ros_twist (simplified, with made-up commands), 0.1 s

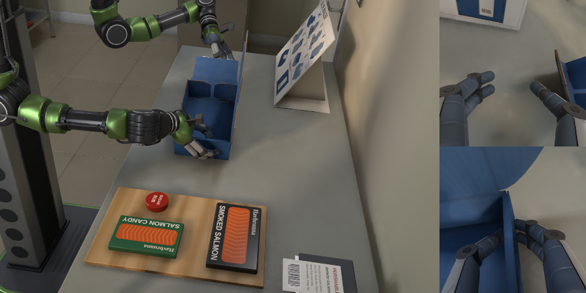R 549 -103 41, 74 20 -65, 0 -96 -30, 3, tips 0 -11 144, 12 8 146, -12 10 146. L 538 315 95, 53 -36 -76, -19 -93 31, 53, tips 0 35 145, 12 -36 146, -12 -35 146. Base. Camera 642 -1070 757, -6 81 -59, 99 13 7

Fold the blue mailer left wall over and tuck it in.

right_twist: {linear: {x: 0.000, y: 0.026, z: 0.004}, angular: {x: -0.57, y: -0.04, z: -0.01}}
right_gripper: {position: 0.000}
right_thumb: {thumb_x: 0.000, thumb_y: 0.000, thumb_z: 0.000}
right_index: {index_x: 0.000, index_y: 0.000, index_z: 0.000}
right_middle: {middle_x: 0.000, middle_y: 0.000, middle_z: 0.000}
left_twist: {linear: {x: 0.002, y: -0.106, z: 0.043}, angular: {x: -0.01, y: 0.13, z: 0.00}}
left_gripper: {position: 0.055}
left_thumb: {thumb_x: 0.000, thumb_y: 0.010, thumb_z: 0.001}
left_index: {index_x: 0.000, index_y: 0.000, index_z: 0.000}
left_middle: {middle_x: 0.000, middle_y: 0.000, middle_z: 0.000}
cmd_vel: {linear: {x: 0.000, y: 0.000}, angular: {z: 0.00}}
